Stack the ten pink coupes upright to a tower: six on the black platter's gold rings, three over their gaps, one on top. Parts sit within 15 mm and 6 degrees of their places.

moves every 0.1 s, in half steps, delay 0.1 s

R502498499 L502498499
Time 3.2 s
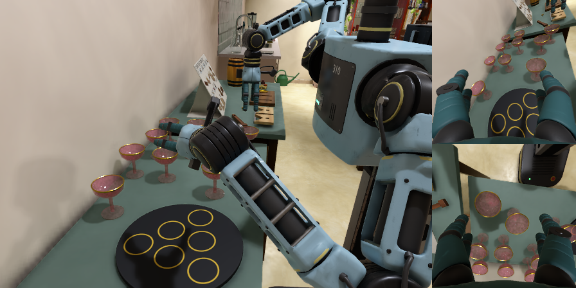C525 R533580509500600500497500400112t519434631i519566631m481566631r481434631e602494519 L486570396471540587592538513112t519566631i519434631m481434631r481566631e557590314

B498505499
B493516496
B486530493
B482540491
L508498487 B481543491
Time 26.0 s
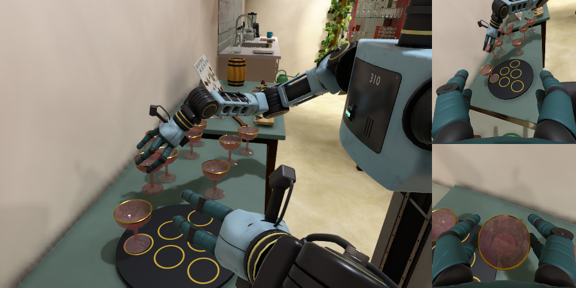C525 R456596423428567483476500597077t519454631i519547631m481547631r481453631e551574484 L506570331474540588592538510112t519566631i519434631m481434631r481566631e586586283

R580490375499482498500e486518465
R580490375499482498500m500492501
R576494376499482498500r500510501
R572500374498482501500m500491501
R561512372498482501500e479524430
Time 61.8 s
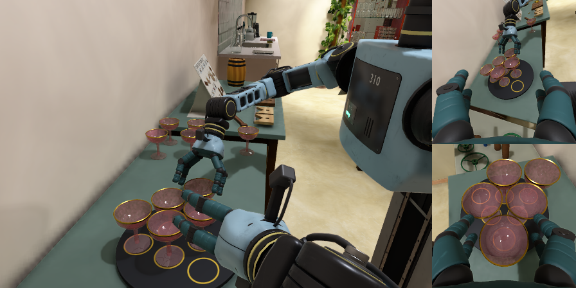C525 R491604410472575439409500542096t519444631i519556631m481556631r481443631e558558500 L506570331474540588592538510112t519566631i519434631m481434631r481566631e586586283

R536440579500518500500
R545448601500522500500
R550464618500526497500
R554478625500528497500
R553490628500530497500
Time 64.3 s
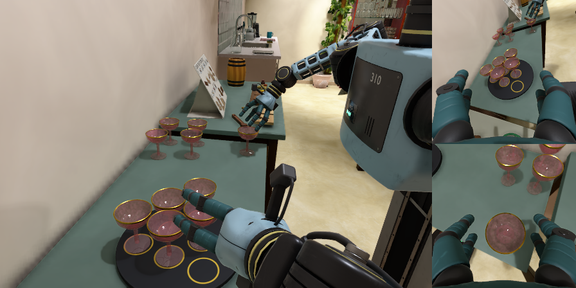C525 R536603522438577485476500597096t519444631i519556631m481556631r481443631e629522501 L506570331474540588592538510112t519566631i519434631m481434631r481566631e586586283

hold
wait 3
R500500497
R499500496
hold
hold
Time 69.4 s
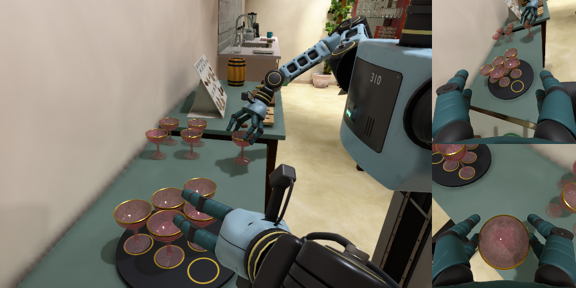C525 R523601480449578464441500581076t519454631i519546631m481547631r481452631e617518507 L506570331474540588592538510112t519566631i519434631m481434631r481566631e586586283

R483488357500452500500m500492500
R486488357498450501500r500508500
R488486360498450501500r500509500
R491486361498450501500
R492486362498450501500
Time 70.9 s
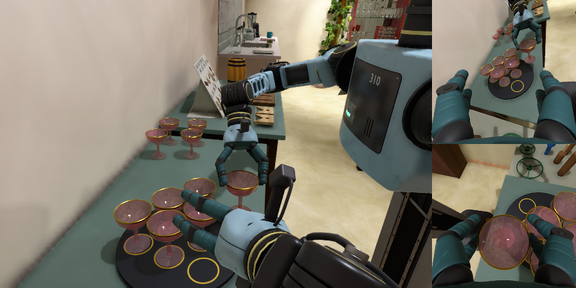C525 R517594391510578438401500485076t519454631i519546631m481547631r481453631e547557493 L506570331474540588592538510112t519566631i519434631m481434631r481566631e586586283

R465498360498454501500r500511500
R453508367498456501500m500489500
R436522385498460501500
R427534405498464501500
R430540435500472503500m500489500
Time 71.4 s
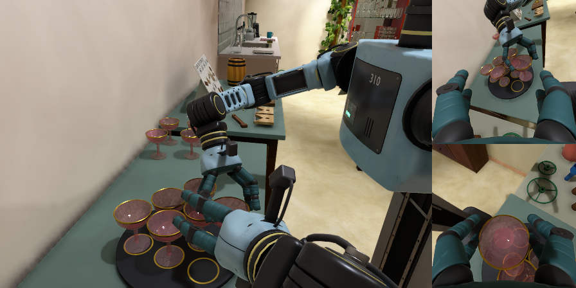C525 R509596367527578443409501458076t519454631i519546631m481547631r481453631e532560469 L506570330474540588592538510112t519566631i519434631m481434631r481566631e586586283

R442540464500480503500
R459536489
R472532506m500489500e497500477
R483530511r500512500e499502493
R492528509498500501500m500488500
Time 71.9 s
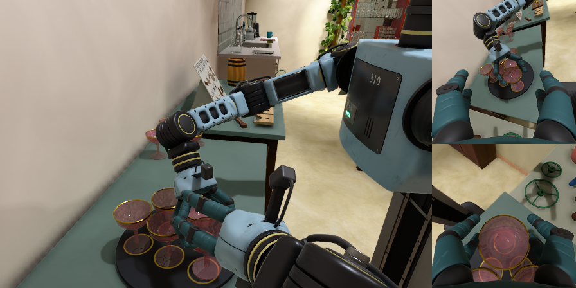C525 R499604361534578447415501447076t519454631i519546631m481547631r481453631e528560451 L506570330474540588592538510112t519566631i519434631m481434631r481566631e586586283

R496524505
R499518506
R501510504
hold
Rr500513500
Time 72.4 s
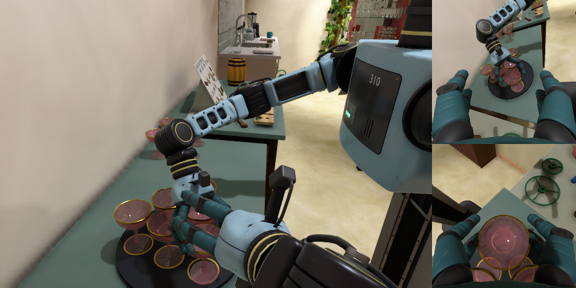C525 R498608362533578446415500447076t519454631i519546631m481547631r481453631e528561451 L506570330474540588592538510112t519566631i519434631m481434631r481566631e586586283

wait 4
R502500503m500487500
R504500505r500514500
hold
hold
hold
Rt500494499i500507500m500494501r500508501
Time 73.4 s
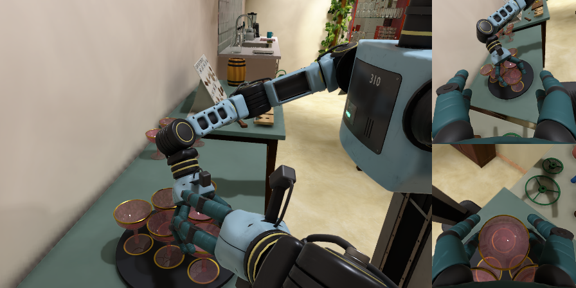C525 R498608362533578446415500447076t519454631i519546631m481547631r481453631e528561451 L506570330474540588592538510112t519566631i519434631m481434631r481566631e586586283

Rt500490499i500511500m500499502r500502502
Rt500490500m500501502r500500503
Rt500494500m500502502r500499502
Rm500504501r500497501
Rm500504500r500496500
Rm500505499r500493498
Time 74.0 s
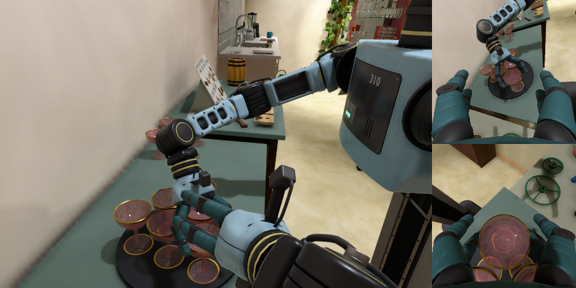C525 R498608362533578447415500447097t519443631i519556631m481551633r481451633e528561451 L506570330474540588592538510112t519566631i519434631m481434631r481566631e586586283

Rm500505498
Rr500495498
hold
hold
R501480502m500501500
R502462506
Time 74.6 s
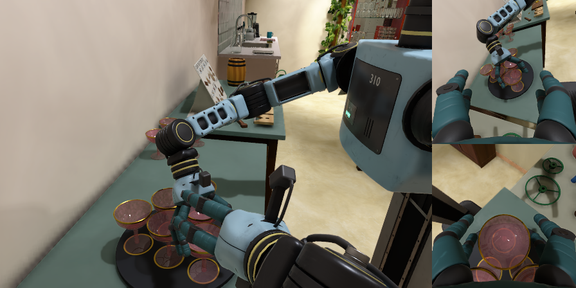C525 R498608362533578446415500447097t519443631i519556631m481556631r481444631e528561451 L506570330474540588592538510112t519566631i519434631m481434631r481566631e586586283

R499442528500508500500
R496432556498518501500
R491434590498528501500
R489444617498534501500e533480624
R488460635497538500500
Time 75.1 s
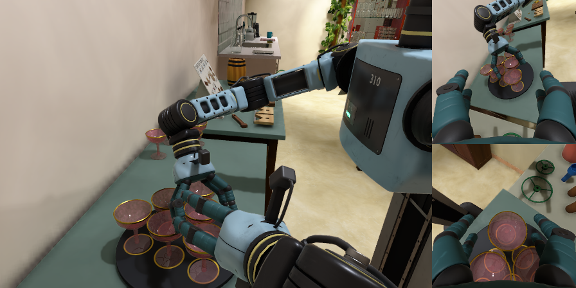C525 R497598369528578444411499454097t519443631i519556631m481557631r481444631e529559461 L506570330474540588592538510112t519566631i519434631m481434631r481566631e586586283

R487476644496542501500
R487488649496544501500
R487496649497546500500
R487500649497548500500
R485504648497550500500
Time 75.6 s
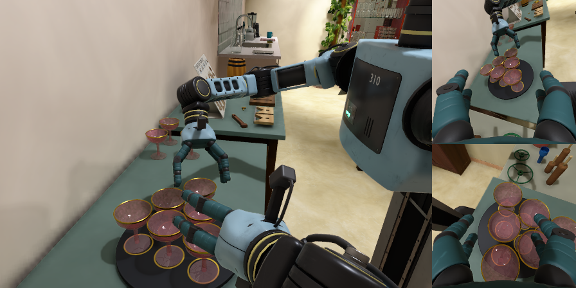C525 R493593398509576436402497483097t519443631i519556631m481557631r481444631e542556487 L506570331474540588592538510112t519566631i519434631m481434631r481566631e586586283

R487506647497550500500e598474584
R486506645497550500500e597468574
R486506642497550500500e593464562
R486508642498550501500
R486508642497550502500
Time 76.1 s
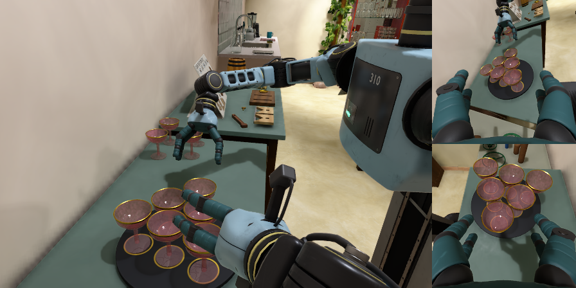C525 R489594427486575435402498518097t519443631i519556631m481557631r481444631e562551505 L506570331474540588592538510112t519566631i519434631m481434631r481566631e586586283

R486506642497550502500
R486506642497550502500
R486506642497550500500
R486506645498550501500
R486504645498550501500
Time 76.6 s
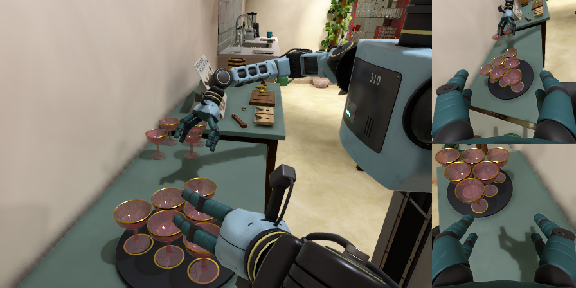C525 R485595460461572443416498555097t519443631i519556631m481557631r481444631e580543512 L506570331474540588592538510112t519566631i519434631m481434631r481566631e586586283

R486504645498548501500
R484506643498546501500
R484508643498544501500
R485514641498542501500
R487518634498538501500
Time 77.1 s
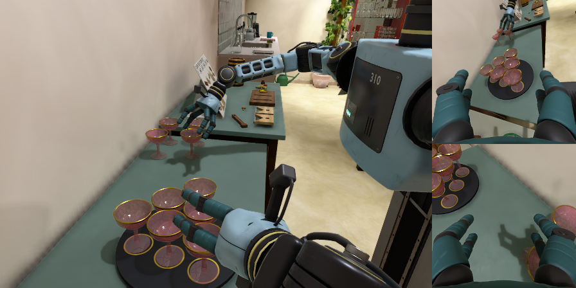C525 R481597486446571456436499577097t519443631i519556631m481557631r481444631e586539513 L506570331474540588592538510112t519566631i519434631m481434631r481566631e586586283

R489524620498534501500
R491526593498526501500
R495522565500518500500
R498514537
R501506517501506502500
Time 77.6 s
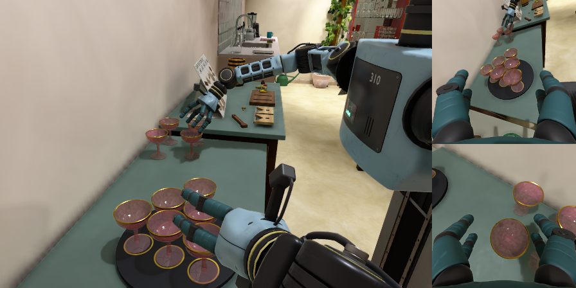C525 R478602511437570468455500589097t519443631i519556631m481557631r481444631e585540513 L506570331474540588592538510112t519566631i519434631m481434631r481566631e586586283

R501502504
hold
hold
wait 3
R501496494
hold
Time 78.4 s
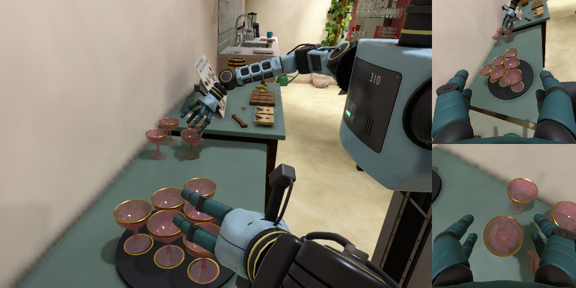C525 R478602512436570469456500590097t519443631i519556631m481557631r481444631e585540513 L506570331474540588592538510112t519566631i519434631m481434631r481566631e586586283

hold
hold
hold
R498520497500500497500
R495538494
R491550492
